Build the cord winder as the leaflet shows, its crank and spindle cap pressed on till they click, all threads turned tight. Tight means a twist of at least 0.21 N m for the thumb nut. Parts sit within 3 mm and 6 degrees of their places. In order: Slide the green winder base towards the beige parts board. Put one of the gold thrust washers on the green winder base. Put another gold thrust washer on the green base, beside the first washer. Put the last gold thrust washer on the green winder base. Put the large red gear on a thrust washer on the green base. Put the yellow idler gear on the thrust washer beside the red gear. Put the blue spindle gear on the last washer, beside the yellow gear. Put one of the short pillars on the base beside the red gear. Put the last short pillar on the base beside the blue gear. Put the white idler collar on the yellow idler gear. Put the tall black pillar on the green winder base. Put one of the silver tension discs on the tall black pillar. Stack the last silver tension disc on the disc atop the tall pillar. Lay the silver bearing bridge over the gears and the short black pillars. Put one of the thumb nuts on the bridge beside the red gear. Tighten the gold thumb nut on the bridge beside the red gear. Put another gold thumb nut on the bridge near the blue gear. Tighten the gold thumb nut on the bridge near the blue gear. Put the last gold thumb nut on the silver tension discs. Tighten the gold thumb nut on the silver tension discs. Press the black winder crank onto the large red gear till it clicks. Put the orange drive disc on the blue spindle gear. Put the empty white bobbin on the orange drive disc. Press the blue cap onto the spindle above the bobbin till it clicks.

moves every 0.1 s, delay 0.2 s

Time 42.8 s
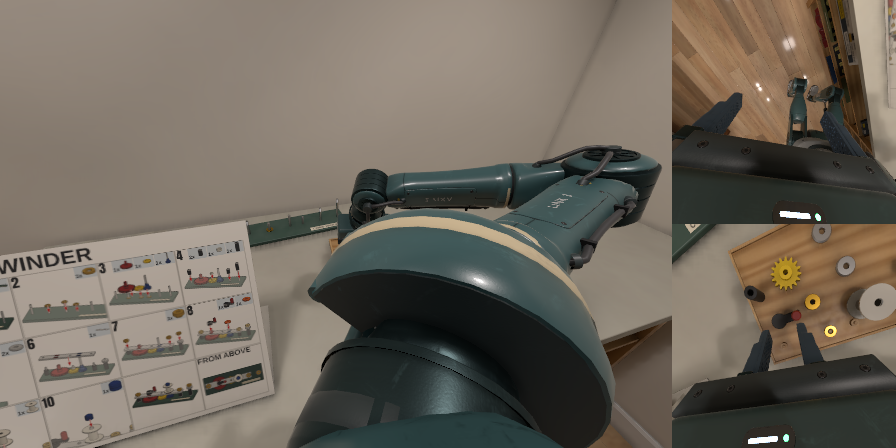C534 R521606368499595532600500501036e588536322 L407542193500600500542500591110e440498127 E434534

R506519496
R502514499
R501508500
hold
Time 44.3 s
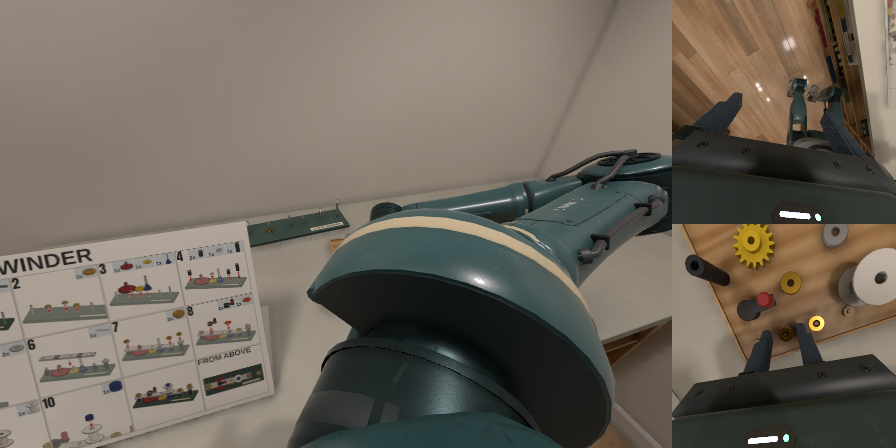C535 R525620364500595531600500501029e588538321 L407542193500600500542500591110e440498126 E434534

hold
hold
R500499500
R500491500
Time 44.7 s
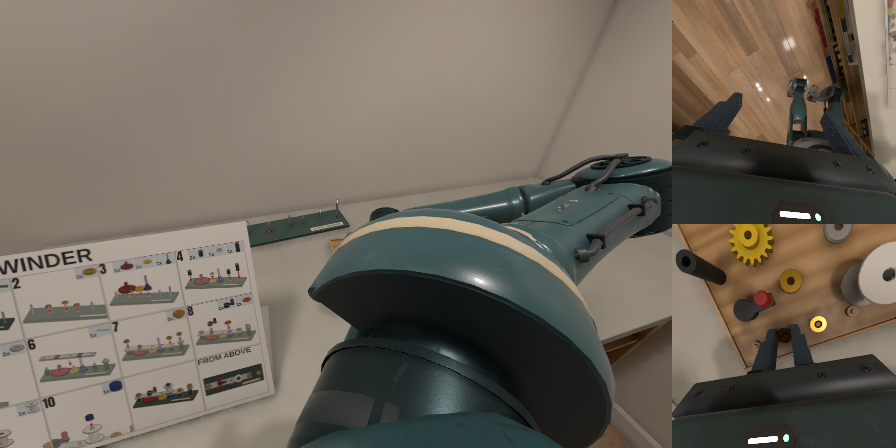C534 R525620364500595531600500501020e588538322 L407542193500600500542500591110e440498126 E434534

R500481500
R499471501
R496466504
R487471513
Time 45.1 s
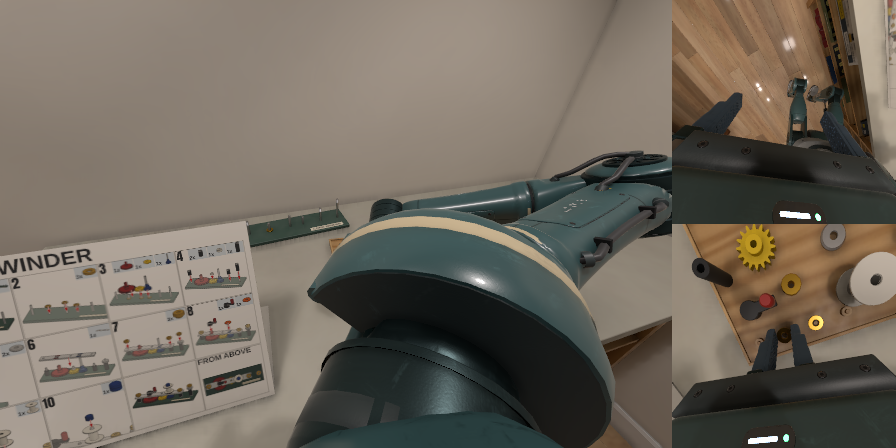C534 R524610365500595531600500501020e589536319 L407542193500600500542500591110e440498126 E434534

R477479523e486506527
R468490534e476510540
R462497541e467508546
R458499543e463510545
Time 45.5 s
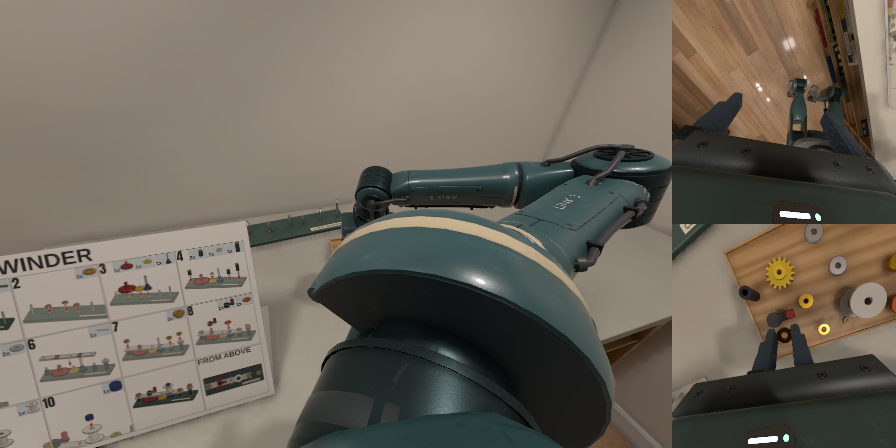C534 R516603375500595531600500501020e583537330 L407542193500600500542500591110e440498126 E434534

R458500543500501501500
R458500544
R458500544
R458500544
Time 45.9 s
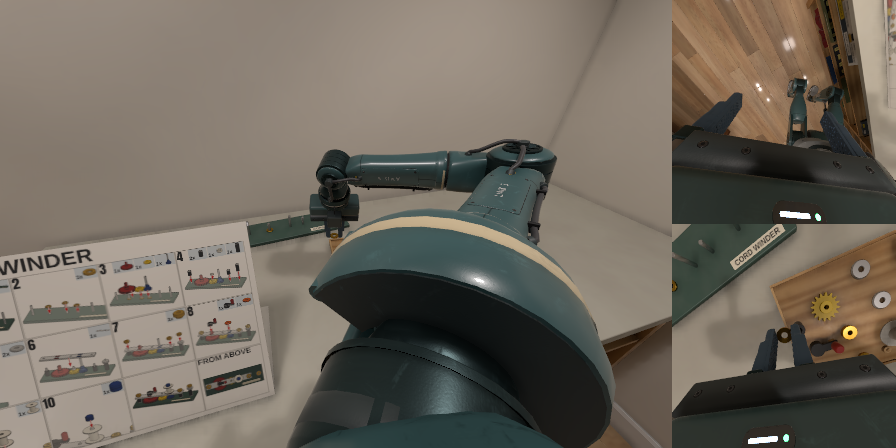C535 R498603394500595530600500500020e565541348 L407542193500600500542500591110e440498126 E434534

R459501543
R460501543
R460501543
R465503538
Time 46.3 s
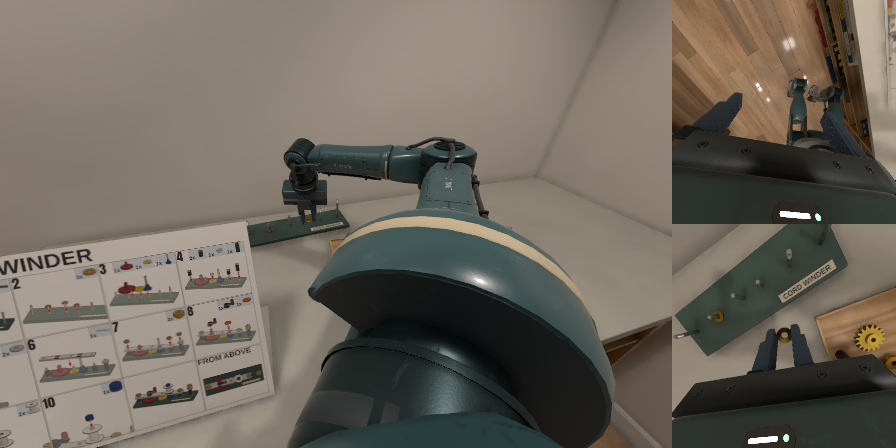C535 R480603414500595530600500500020e543545359 L407542193500600500542500591110e440498126 E434534

R473504529501499501500
R484506519
R493509510501500500500
R498509505
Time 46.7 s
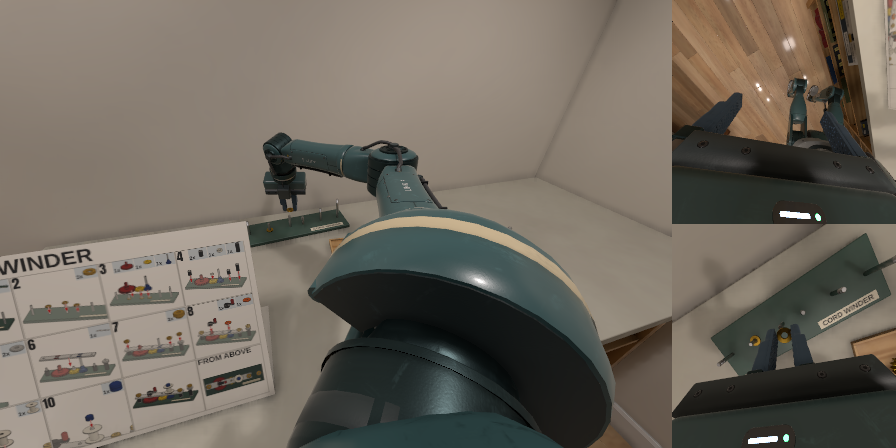C535 R467604427499595530600500501020e524547362 L407542193500600500542500591110e440498126 E434534

R500506501
R501503500
hold
hold
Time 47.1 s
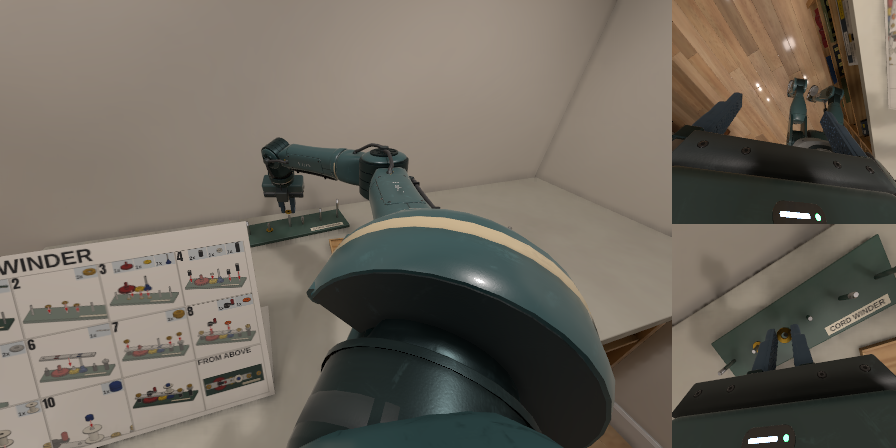C535 R467607428500595531600500501020e523548362 L407542193500600500542500591110e440498126 E434534

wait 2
R501502500
R501504499
R500504499
R500504500
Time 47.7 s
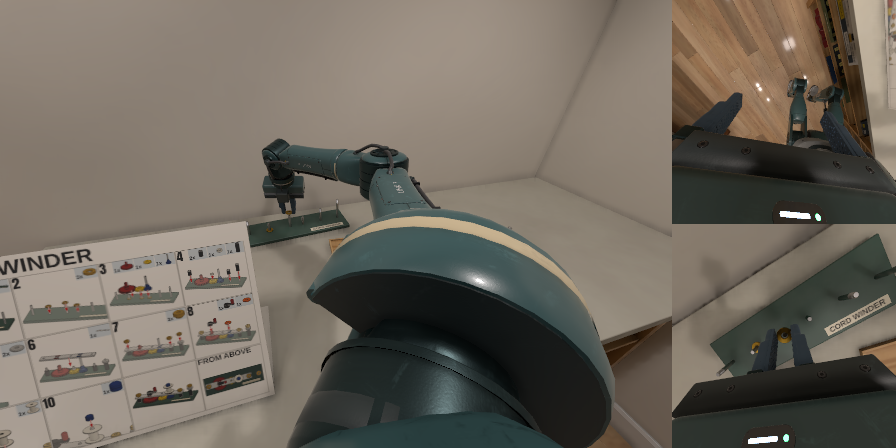C535 R467608428500595531600500501020e523549362 L407542193500600500542500591110e440498126 E434534

R500504500
R500504500
R500504500
R500505500
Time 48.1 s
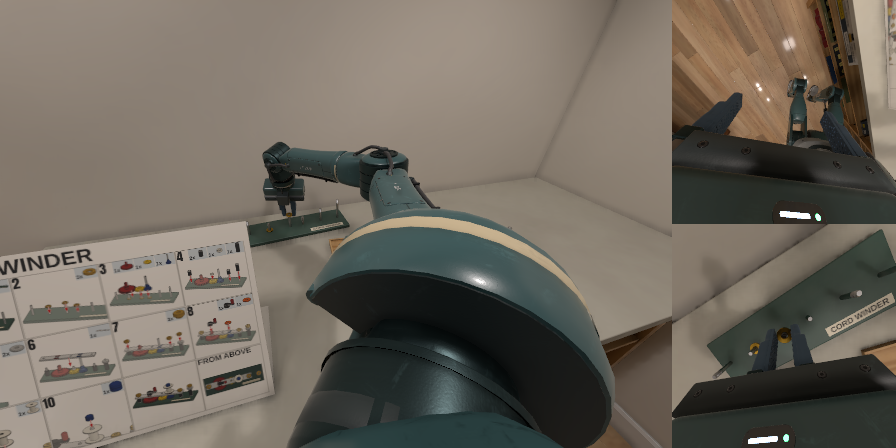C534 R467610428500595531600500501020e523549362 L407542193500600500542500591110e440498126 E434534

R500508500
R501509500
R501512500
R500515500
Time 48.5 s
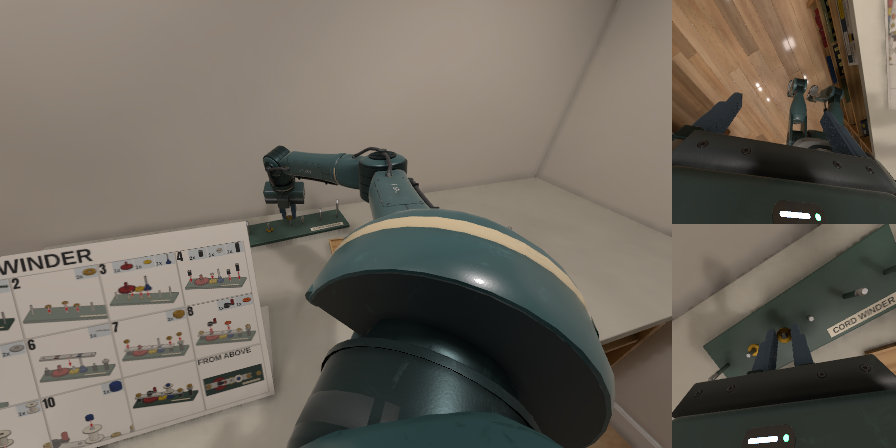C535 R467613428499595531600500501020e523550362 L407542193500600500542500591110e440498126 E434534

R500515500
R500512500
R500508500
R501506500
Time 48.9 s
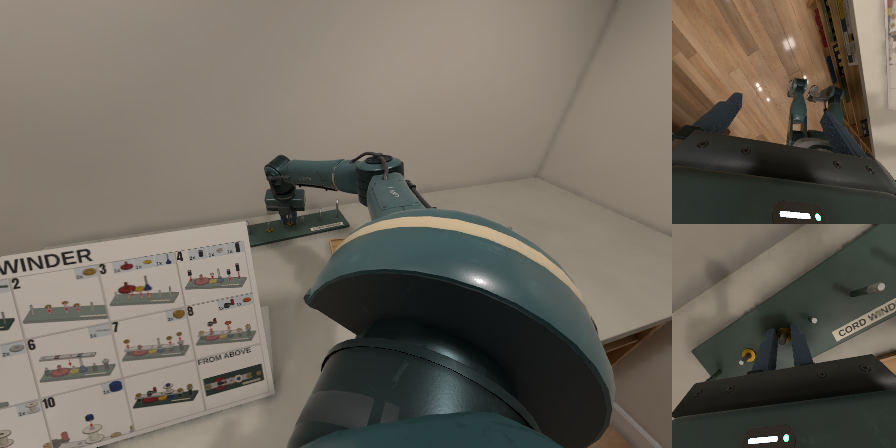C535 R467619428500595532600500501020e522552362 L407542193500600500542500591110e440498126 E434534

hold
hold
hold
R500502500499500500510
R500502500499500500509
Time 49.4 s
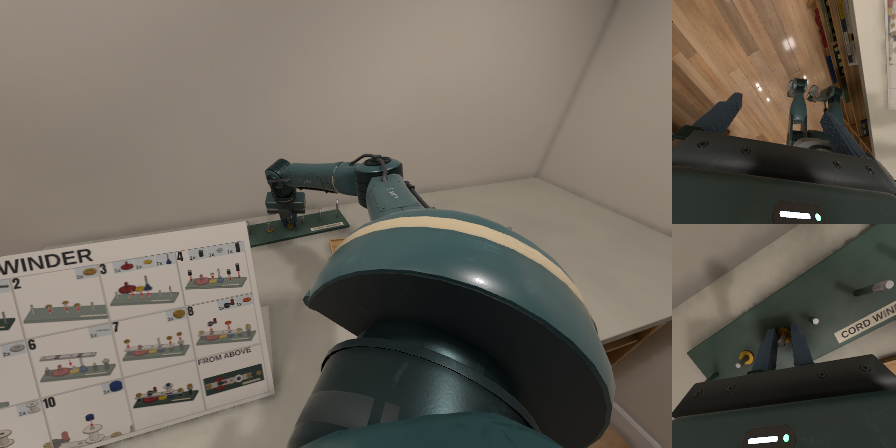C534 R467620428500595532600500501020e521552362 L407542193500600500542500591110e440498126 E434534

hold
hold
R502496501
R502486501e503491501
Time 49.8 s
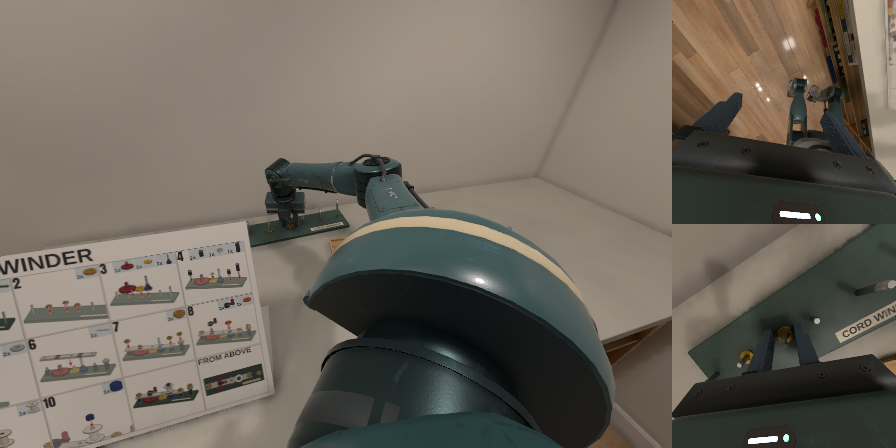C534 R467620428499595531600500501029e521552362 L407542193500600501542499591110e440498127 E434534

R501473499
R503463496501501500500
R512466490501502500506
R525476480500504500500
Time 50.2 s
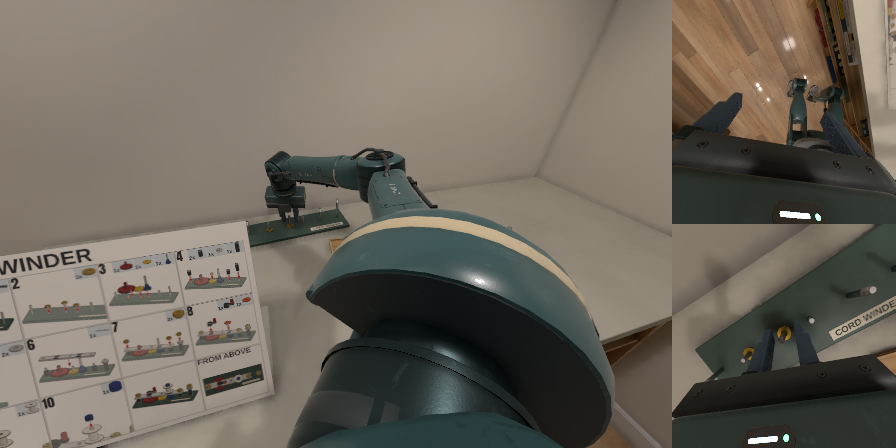C535 R468611427500595531600500501029e524548362 L407542193500600500542500591110e440498126 E434534

R536488471500506499500
R544496464500508500500
R548500460500508500500
R549502459499508500500
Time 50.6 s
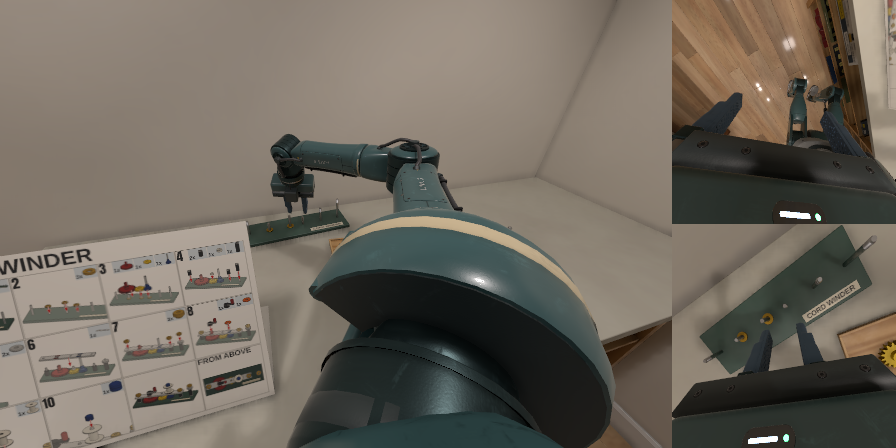C535 R480603417502595532600500493035e544544359 L407542193500600500542500591110e440498126 E434534

R549502458499509499500
R549502458499509499500e546495471
R550503458499508500500
R550503458499508500500
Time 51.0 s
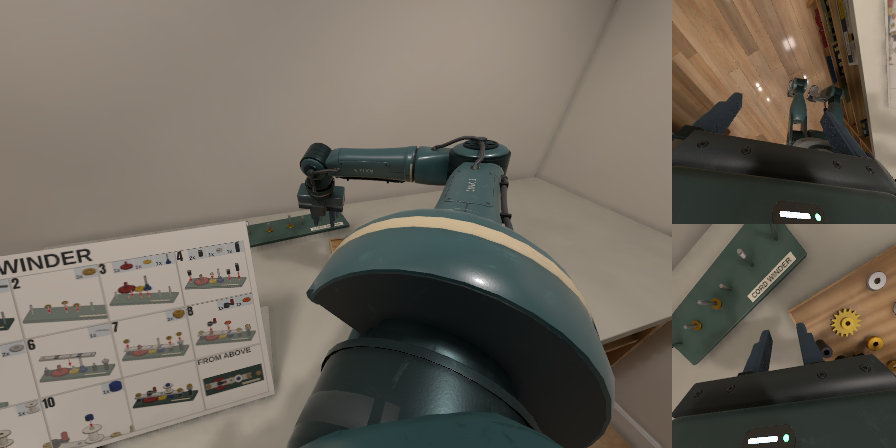C535 R501603398506595531598500480035e566541347 L407542193500600500542500591110e440498126 E434534

R549502458499508499500
R549502458499509499500e536491453
R545506462499508500500e531494452
R538511469500506500500e524494457
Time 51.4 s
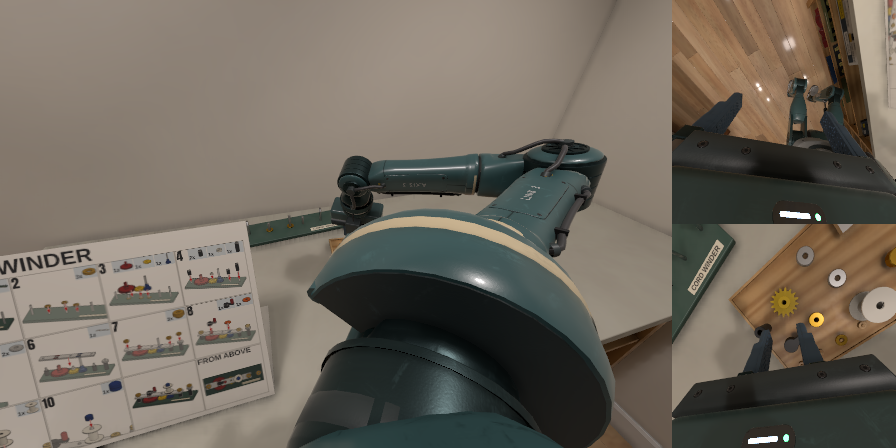C535 R522604379510595530595500468035e584536328 L407542193500600500542500591110e440498126 E434534

R526516479500504499500e512496474
R513520489e505499490
R505519496499501500500e500502500
R502513499
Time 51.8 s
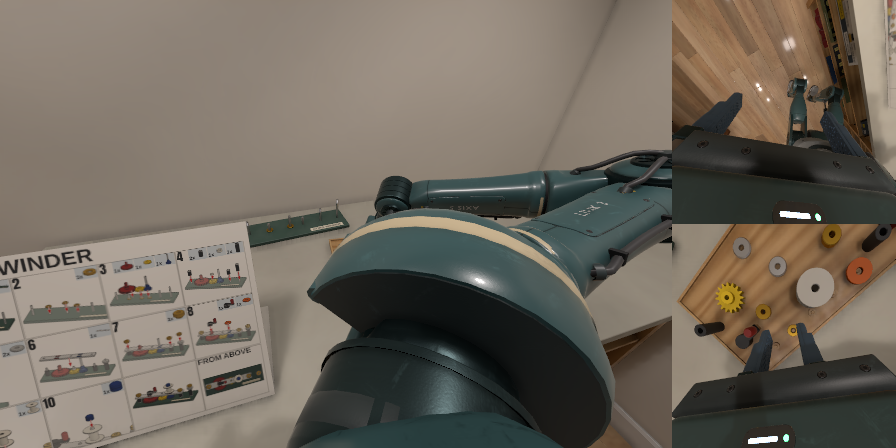C534 R536609366512595529592500461035e591535315 L407542193500600500542500591110e440498126 E434534

R500507500
hold
hold
hold
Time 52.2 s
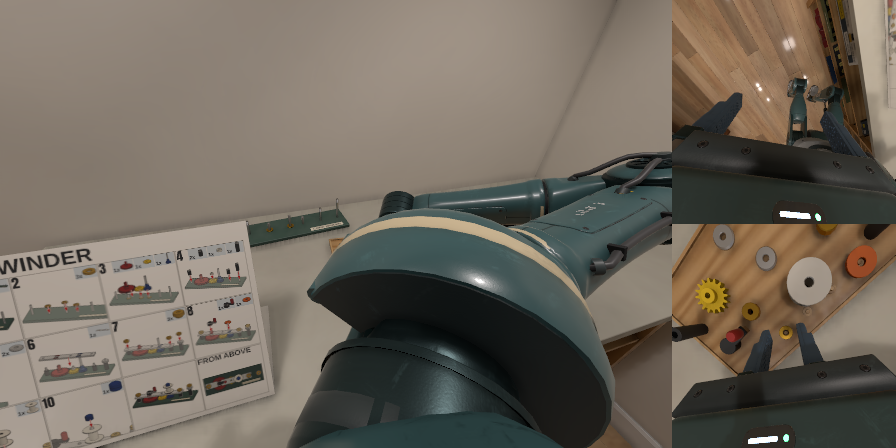C535 R537614366512595528592500460035e590536316 L407542193500600500542500591110e440498126 E434534

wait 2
R501504500
R501507500
R500510500
R500512499500500500493
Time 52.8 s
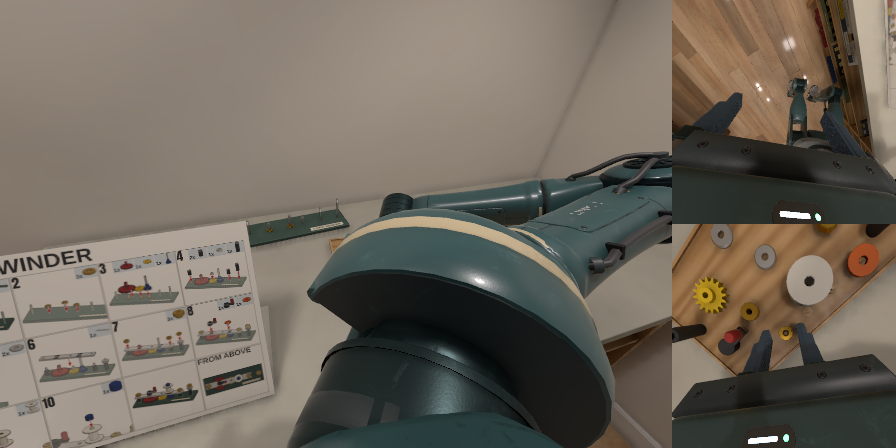C535 R537616366512595528592500460035e590536317 L407542193500600500542500591110e440498126 E434534

R500511500
R500508500500500500478
hold
R500501500
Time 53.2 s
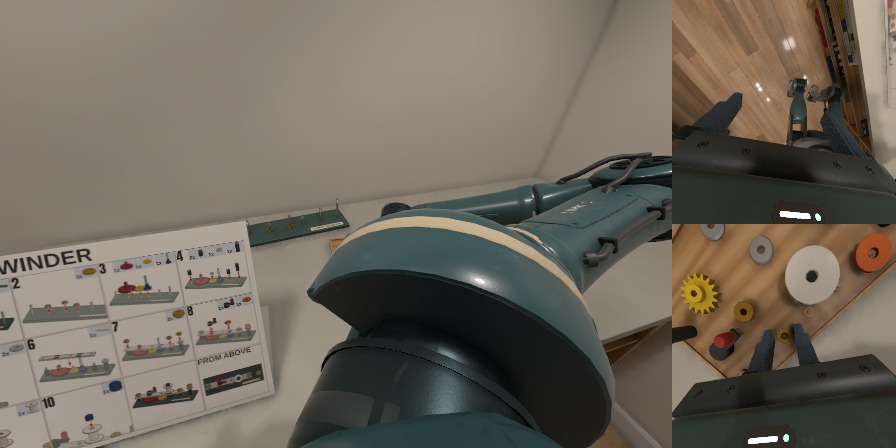C534 R537620366513595528592500460021e589537318 L407542193500600500542500591110e440498126 E434534

hold
R500499500
R500491500
R500480500
R498469501e505496490
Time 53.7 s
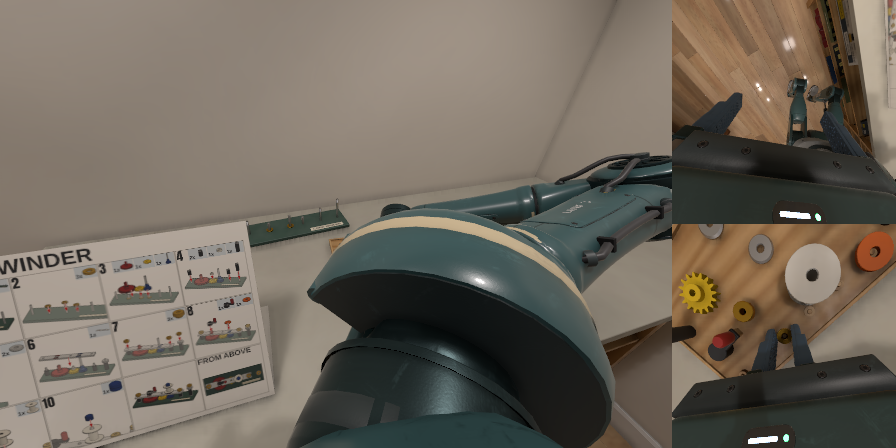C535 R537617366512595528592500460021e590536318 L407542193500600500542500591110e440498126 E434534

R495464505
R486471516
R475482527
R465492537
